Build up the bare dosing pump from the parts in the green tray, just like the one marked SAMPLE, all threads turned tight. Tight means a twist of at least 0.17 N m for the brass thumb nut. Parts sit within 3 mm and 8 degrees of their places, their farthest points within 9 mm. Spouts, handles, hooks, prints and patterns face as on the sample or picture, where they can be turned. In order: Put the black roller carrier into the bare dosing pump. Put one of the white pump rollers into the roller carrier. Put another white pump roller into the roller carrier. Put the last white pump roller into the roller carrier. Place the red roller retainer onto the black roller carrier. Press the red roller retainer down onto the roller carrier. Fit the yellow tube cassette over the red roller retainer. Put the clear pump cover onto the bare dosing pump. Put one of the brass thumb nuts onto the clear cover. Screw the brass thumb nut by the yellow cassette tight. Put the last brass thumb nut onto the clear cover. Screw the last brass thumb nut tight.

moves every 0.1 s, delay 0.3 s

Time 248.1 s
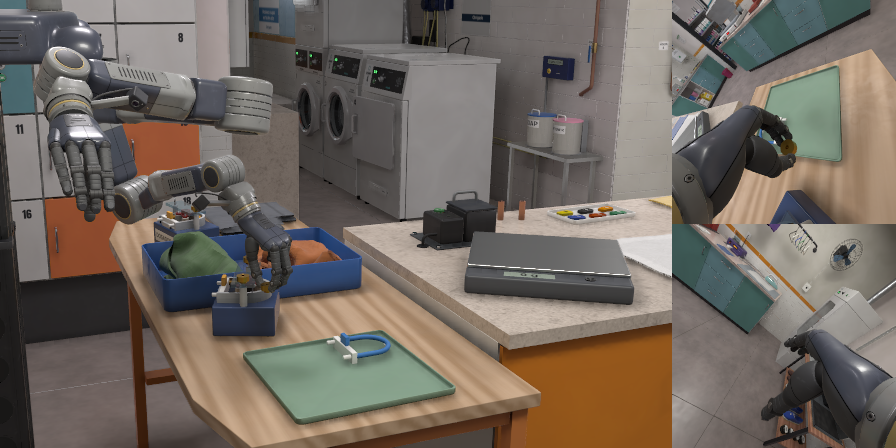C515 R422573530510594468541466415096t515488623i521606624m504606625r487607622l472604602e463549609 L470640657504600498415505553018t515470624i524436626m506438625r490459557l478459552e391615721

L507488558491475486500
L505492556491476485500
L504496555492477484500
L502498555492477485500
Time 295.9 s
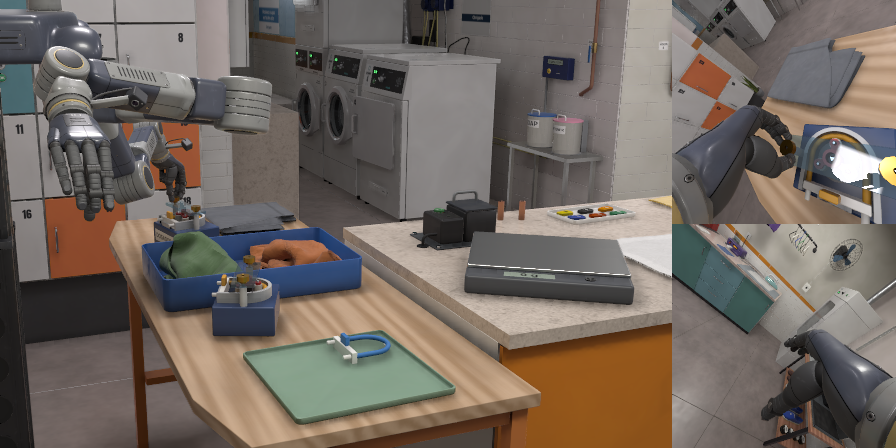C515 R422573530510594468541466415096t515488623i521606624m504606625r487607622l472604602e463549609 L388645857499600500462499407019t514470624i524436625m506436625r490459557l478459552e380614759

L501500499500553499500
L501499499500551500500
L501499498500547500500
L502500498499540500500
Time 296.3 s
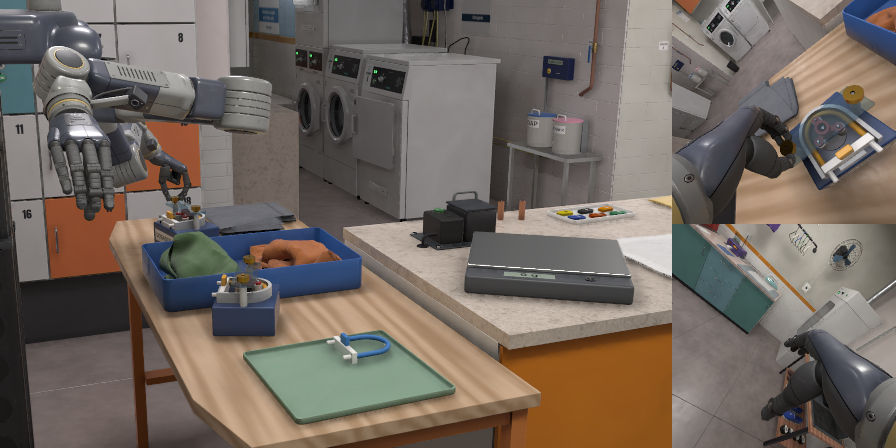C515 R422573530510594468541466415096t515488623i521606624m504606625r487607622l472604602e463549609 L388645857499600500407500463019t515471624i523436625m506437625r490457556l478458551e374607774

L501499498499530500500
L501499498500515500500
hold
L501499498500501500500t500486496m500503499
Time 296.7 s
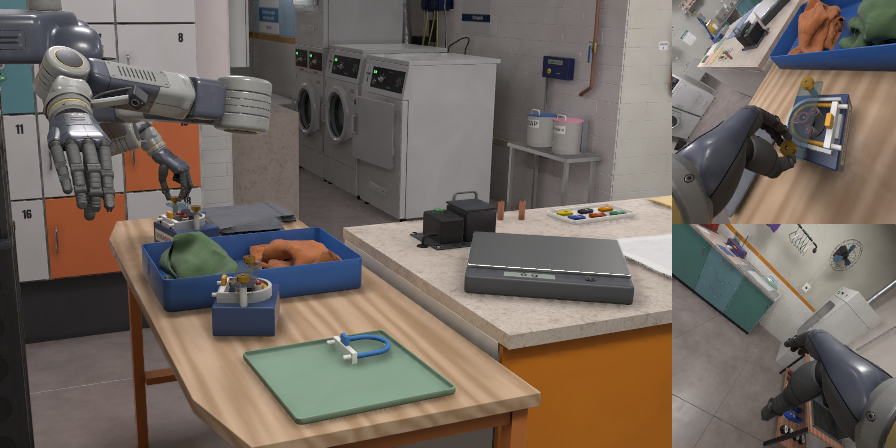C515 R422573530510594467541466415096t515488623i521606624m504606625r487607622l472604602e463549609 L388645857499600500403499526019t515471625i523436625m506437624r490457556l478458551e367590791

hold
hold
L501499498500499500500t500492498i500503499m500502499
L501499498500497500500t500499500i500501500m500501500
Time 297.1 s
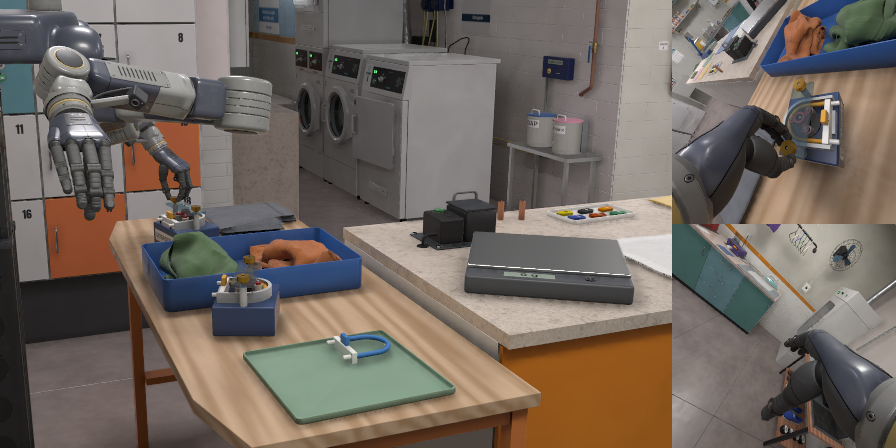C515 R422573530510594467541466415096t515488623i521606624m504606625r487607622l472604602e463549609 L388645857500600500406500534019t515471624i523436625m506437625r490457556l478458551e365585795

L501499498500492500500t500501500i500499500m500499500
L501499498500486500500t500502500i500497500m500497500
L501500498500474500500t500503500i500496500m500496500
L500500498500462500500t501504499i500495500m500495500r500501501l500501501
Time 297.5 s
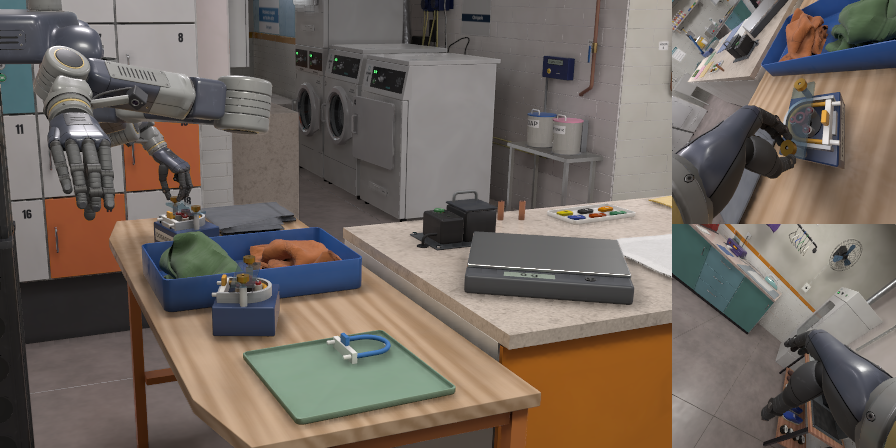C515 R422573530510594467541466415096t515488623i521606624m504606625r487607622l472604602e463549609 L388645857500600500405500531021t515472625i524436625m506437625r490457556l478458551e365586794

L500500499500455500500m500496500r500501502
L499499499500452500500t501501500r500502506l501502505e519532460
L499499500500450500500r500501504l501501503
L499499500500449500500t500499500r501503504l501501505
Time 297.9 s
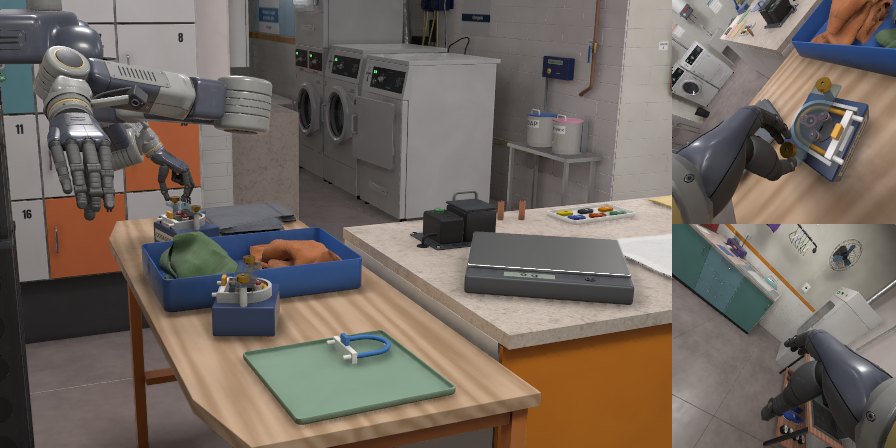C515 R422573530510594467541466415096t515488623i521606624m504606625r487607622l472604602e463549609 L389645857500600500401500487030t515477624i524431625m506432625r490458556l478459551e369599784

L499499500500449500500r500502503l501501504
L499499500500449500500r500501503l501501504
L499499500500449500500l500500502
L499499501500449500500r500499502
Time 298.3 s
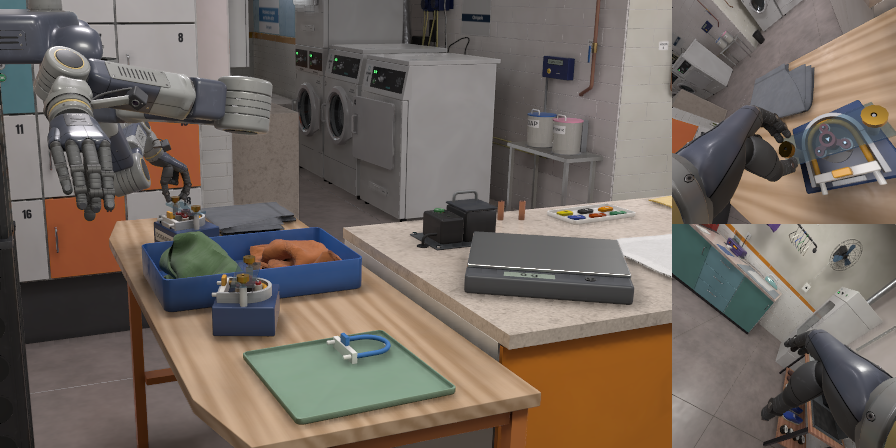C515 R422573530510594467541466415096t515488623i521606624m504606625r487607622l472604602e463549609 L389645857500600500437499422032t515477624i524430625m506430625r490460562l478460556e376611767

L500499501500449501500l500500501
L500499501500450501500
L500499501500455500500r500500501
L499500500500462500500
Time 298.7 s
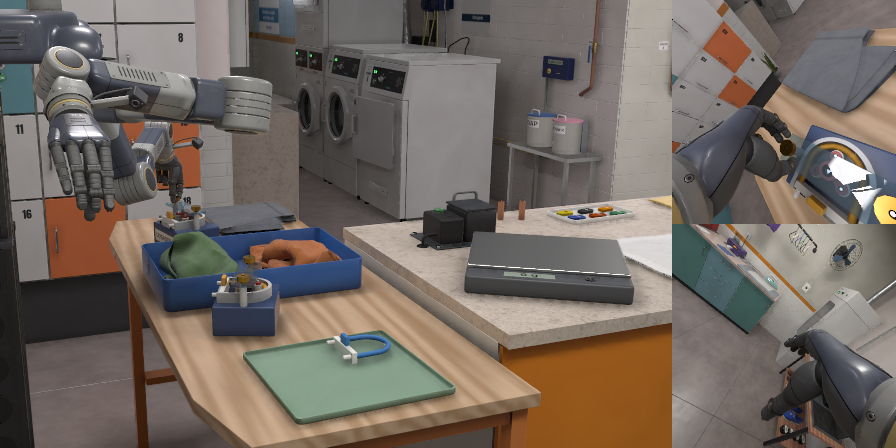C515 R422573530510594467541466415096t515488623i521606624m504606625r487607622l472604602e463549609 L388645857500600500508499400031t515477624i524430625m506430625r490460565l478461559e382614756

L499499500500476501500
L499499500500490501500
hold
hold
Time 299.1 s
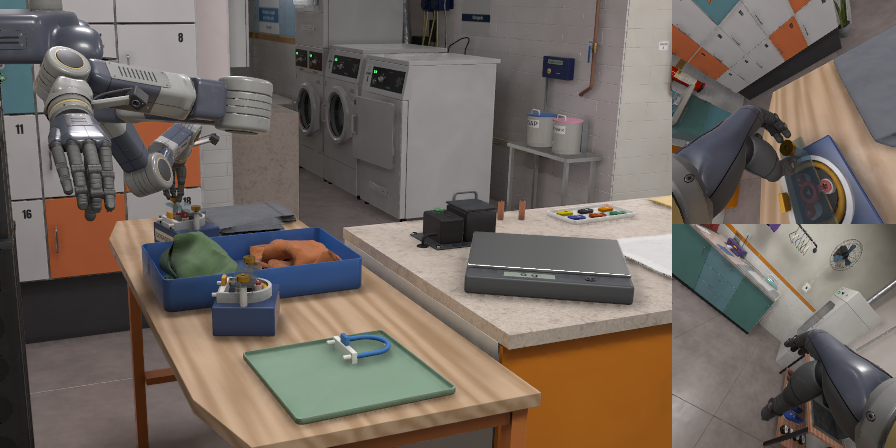C515 R422573530510594467541466415096t515488623i521606624m504606625r487607622l472604602e463549609 L389645857500600500565500424031t515477624i524430625m506430625r490460566l479461560e390609760

Lt500499500i500501500m500501500
Lt500491500i500510500m500509500
L499500500499500499500t500489500i500512500m500511500
L499500499t500494500i500505500m500504500
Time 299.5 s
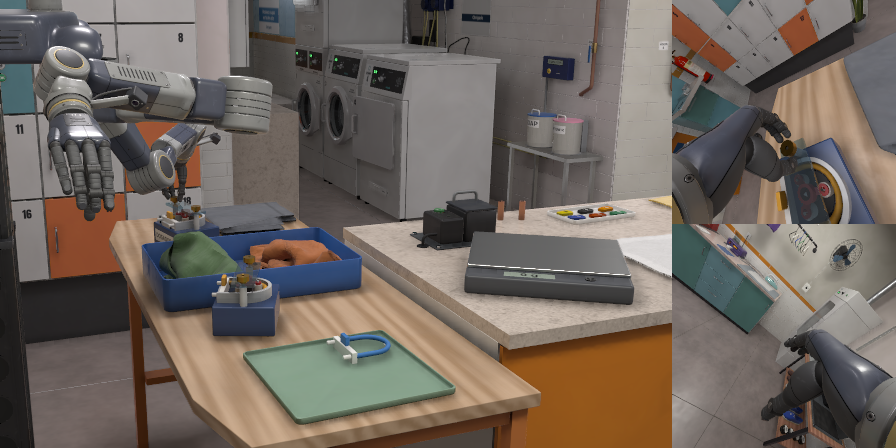C515 R422573530510594468541466415096t515488623i521606624m504606625r487607622l472604602e463549609 L388645857500600500568501427031t515477624i524430625m506430625r490460566l479461560e392608761

Lt500496499i499500499m500500499r500499499l500500499
L499500499500504500500t501488496i499503498m500503497r500500497l501500497
L499500499500520500500t501482494i498508497m500508496
L499500500500537500500i499508497r500500497l501499497
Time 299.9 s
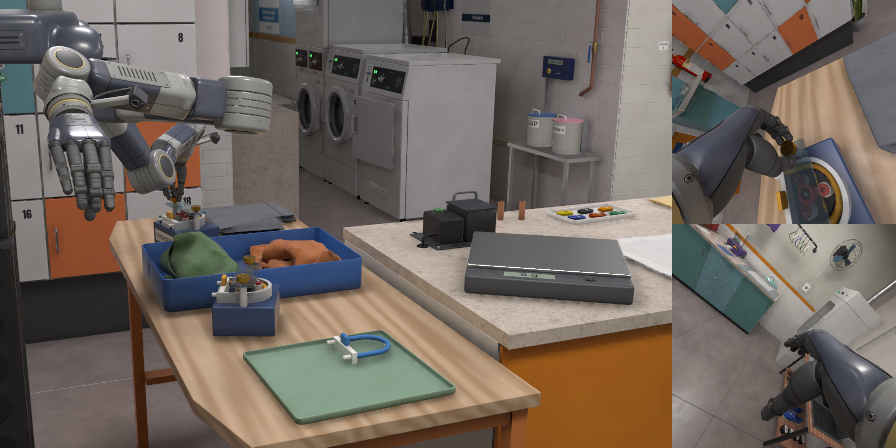C515 R422573530510594467541466415096t515488623i521606624m504606625r487607622l472604602e463549609 L388645857500600499568499427020t515471625i524437626m506436626r490460566l479461560e392608761

L499500500500545500500t501482494i499511497m500510497r500500497l501500497
L499499500501546500500i499510497r500500497l500500498
L499499500501546499500r500500497l500500498
L500500500500547499500r500499497l500500498
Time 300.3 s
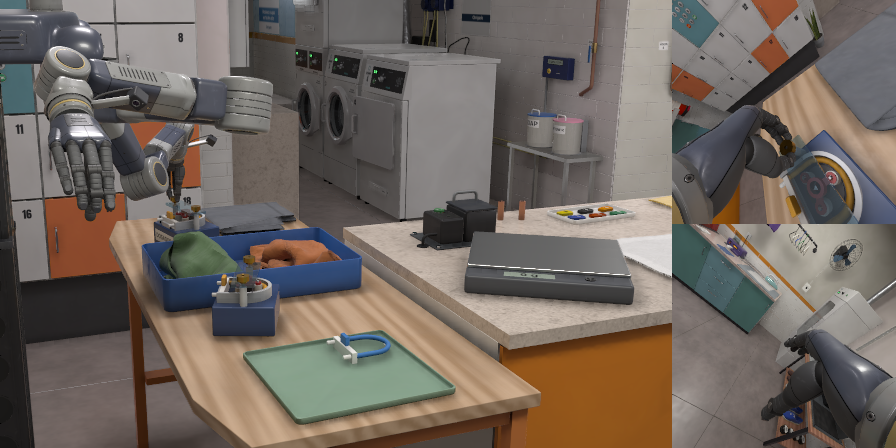C515 R422573530510594467541466415096t515488623i521606624m504606625r487607622l472604602e463549609 L389645857500600499544499410018t516469624i523436625m506435624r490460563l479461557e388611758

L500500500500547500500
L500501500500546500500t499482494r500499498l500499498
L501501500500542499500
L501501500500538499500t496482494m500507497r499499499
